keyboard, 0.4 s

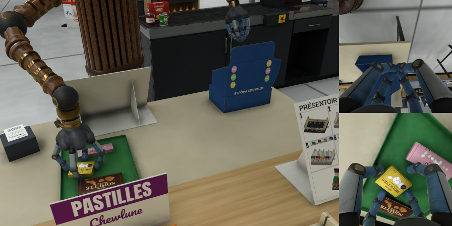R -358 710 892, 0 100 0, 100 0 5, 93, tips 0 -56 179, 56 0 179, 0 56 179, -56 0 179. L 382 495 1707, 17 90 -40, 49 28 83, 5, tips 0 15 175, 7 2 174, -2 -10 174, -8 3 174. Base. Camera 735, -2 49 87, 100 5 0

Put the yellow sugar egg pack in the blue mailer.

R> f4 x7 thumb 0 6 0 index -4 0 0 middle 0 -5 0 ring 4 0 1 L> z9 thumb 0 15 7 index 21 0 13 middle 0 -19 13 ring -21 1 13
